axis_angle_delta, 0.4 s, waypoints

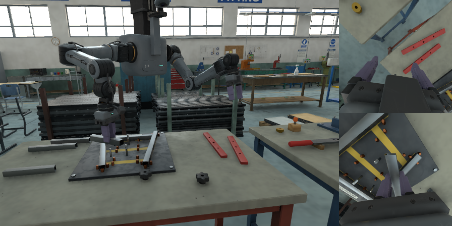R 403 -573 101, 0 0 -100, 33 -94 0, 24. L 658 76 208, 24 -7 -97, -1 -100 7, 94. Base. Camera 1127 -973 409, -66 71 -25, 73 68 -2

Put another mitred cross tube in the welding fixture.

right position: 7.3 4.6 -2.1; rotation: 0.00 -0.01 1.00 29.8; gripper: 0.0
left position: 0.0 0.0 0.1; rotation: -0.97 0.00 -0.25 0.1
base: 0.0 0.0 0.0
